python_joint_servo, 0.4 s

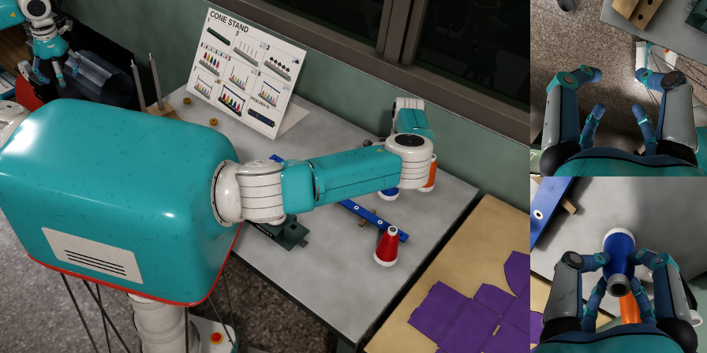R joints 60 67 -73 65 -87 72 -148, 509 -508 91, -1 0 -100, 92 -40 -1, 33, tips 0 -23 122, 22 0 122, 0 24 122, -23 0 122. L joints 68 95 -51 119 -73 95 -5, 360 394 325, 1 0 -100, 66 -75 0, 58, tips 0 35 123, 35 0 123, 0 -36 123, -36 0 123. Torso joints 502. Base. Camera -545 -482 1116, 65 22 -72, 31 -95 -1
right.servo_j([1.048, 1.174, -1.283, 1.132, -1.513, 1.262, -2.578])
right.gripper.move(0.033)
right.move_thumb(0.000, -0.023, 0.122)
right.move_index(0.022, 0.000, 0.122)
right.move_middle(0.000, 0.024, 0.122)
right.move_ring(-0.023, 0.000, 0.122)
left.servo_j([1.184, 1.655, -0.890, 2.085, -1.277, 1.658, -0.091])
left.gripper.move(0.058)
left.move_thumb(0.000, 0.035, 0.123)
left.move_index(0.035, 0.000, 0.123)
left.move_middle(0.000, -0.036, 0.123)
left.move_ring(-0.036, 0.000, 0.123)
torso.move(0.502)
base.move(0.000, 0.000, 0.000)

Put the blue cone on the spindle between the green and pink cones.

right.servo_j([1.072, 1.211, -1.276, 1.205, -1.513, 1.291, -2.537])
right.gripper.move(0.018)
right.move_thumb(0.000, 0.005, 0.104)
right.move_index(-0.017, 0.000, 0.092)
right.move_middle(0.000, -0.015, 0.094)
right.move_ring(0.017, 0.000, 0.092)
left.servo_j([1.183, 1.656, -0.890, 2.085, -1.277, 1.658, -0.092])
left.move_thumb(0.000, 0.036, 0.123)
left.move_index(0.036, 0.000, 0.123)
